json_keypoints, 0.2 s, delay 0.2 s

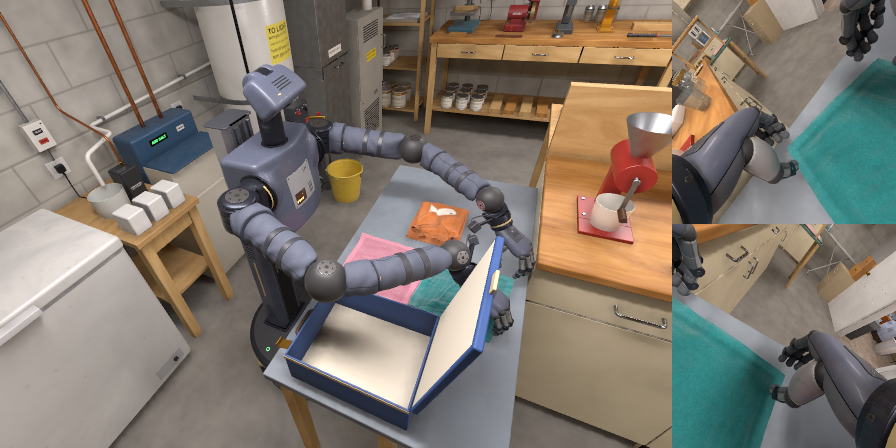R 722 -130 57, 2 0 -100, 99 -12 2, 38, tips 15 20 124, 21 73 126, 4 73 125, -13 74 122, -28 76 110. L 753 67 56, 1 0 -100, -92 39 -1, 38, tips 15 -20 124, 21 -73 126, 4 -73 125, -13 -74 122, -28 -76 110. Base. Camera 659 -750 854, -38 66 -64, 90 43 -9
{"right": {"points": [719.3, -129.2, 176.8, 692.7, -125.9, 56.3, 750.5, -133.2, 57.4], "thumb": [15.4, 19.9, 124.3], "index": [21.1, 73.0, 125.7], "middle": [3.9, 73.3, 125.1], "ring": [-12.6, 73.6, 121.6], "little": [-28.0, 76.1, 109.6]}, "left": {"points": [751.0, 66.6, 175.6, 726.2, 78.0, 55.3, 779.3, 55.6, 56.0], "thumb": [15.3, -20.2, 124.4], "index": [20.7, -72.8, 125.6], "middle": [4.0, -72.9, 125.4], "ring": [-12.6, -73.8, 121.7], "little": [-28.1, -75.9, 109.6]}, "base": [0.0, 0.0, 0.000]}

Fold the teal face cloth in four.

{"right": {"points": [717.2, -129.9, 157.0, 691.1, -126.3, 36.5, 747.7, -134.0, 37.5], "thumb": [15.3, 20.1, 124.3], "index": [21.1, 72.2, 125.7], "middle": [4.0, 73.3, 125.1], "ring": [-12.6, 74.1, 121.6], "little": [-28.0, 75.3, 109.6]}, "left": {"points": [750.9, 63.8, 156.4, 726.3, 73.7, 36.0, 779.2, 52.9, 36.9], "thumb": [15.2, -20.4, 124.4], "index": [20.7, -73.3, 125.6], "middle": [4.0, -73.7, 125.5], "little": [-27.0, -74.9, 109.6]}}
